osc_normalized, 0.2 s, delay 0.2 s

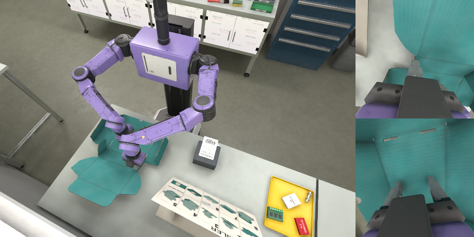R 500 -31 17, -1 17 -99, 100 4 0, 70. L 629 88 90, 19 -1 -98, 3 -100 1, 0. Base. Camera 774 388 958, -47 -21 -86, -38 93 -2

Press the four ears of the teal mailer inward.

[0.000, 0.000, 0.000, 0.000, 0.000, 0.000, -0.49, -0.121, -0.010, 0.007, 0.006, -0.107, 0.004, 1.00, 0.000, 0.000, 0.000]
